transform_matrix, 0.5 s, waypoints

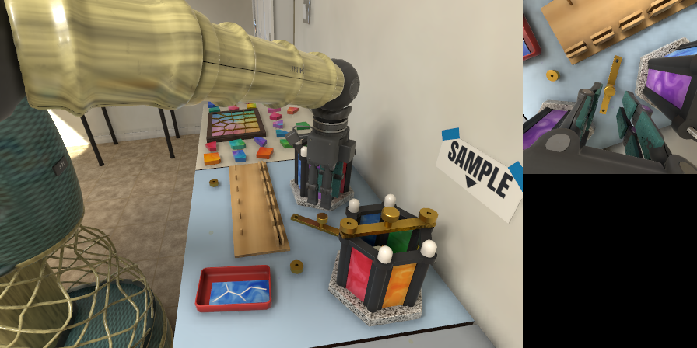R 823 -193 102, -1 0 -100, 66 76 -1, 36. Camera 650 -690 480, 7 84 -53, 99 -11 -5
matrix: -0.755 0.655 -0.007 0.823 0.655 0.755 -0.004 -0.193 0.003 -0.008 -1.000 0.102; gripper: 0.036

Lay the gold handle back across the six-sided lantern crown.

matrix: -0.772 0.636 -0.007 0.822 0.636 0.772 -0.003 -0.193 0.004 -0.007 -1.000 0.041
